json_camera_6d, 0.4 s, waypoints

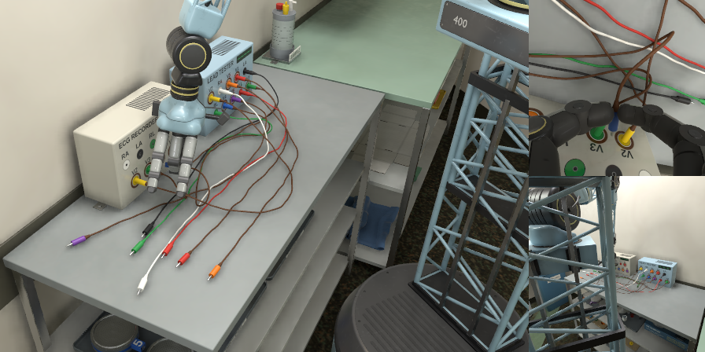R -200 -21 1252, -16 86 48, -4 48 -87, 3, tips 0 -16 158, 30 126 156, 0 11 160, -30 126 155. Base. Camera 790, 4 -82 -57
{"arm": {"position": [-0.200, -0.021, 1.252], "rotation": [0.986, 0.162, 0.043, -0.041, 0.483, -0.874], "gripper": 0.003, "thumb": [0.000, -0.016, 0.158], "index": [0.030, 0.126, 0.156], "middle": [0.000, 0.011, 0.160], "ring": [-0.030, 0.126, 0.155]}, "base": [0.000, 0.000, 0.000]}

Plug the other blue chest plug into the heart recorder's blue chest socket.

{"arm": {"position": [-0.189, -0.019, 1.300], "rotation": [0.931, 0.317, -0.180, -0.313, 0.442, -0.841], "gripper": 0.000, "thumb": [0.000, -0.006, 0.151], "index": [0.030, 0.126, 0.156], "middle": [0.000, -0.006, 0.150], "ring": [-0.030, 0.126, 0.156]}, "base": [0.000, 0.000, 0.000]}
